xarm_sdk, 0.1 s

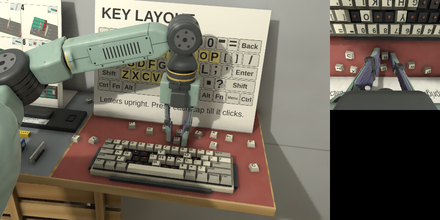R 566 -392 23, 1 0 -100, 20 98 0, 24. Camera -89 -306 474, 86 -7 -50, -6 -100 4
arm.set_servo_cartesian([565.6, -391.6, 23.4, 179.9, 0.3, 168.4])
arm.set_gripper_position(170)

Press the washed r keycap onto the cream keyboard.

arm.set_servo_cartesian([565.5, -391.5, 23.4, 179.9, 0.3, 168.4])
arm.set_gripper_position(0)
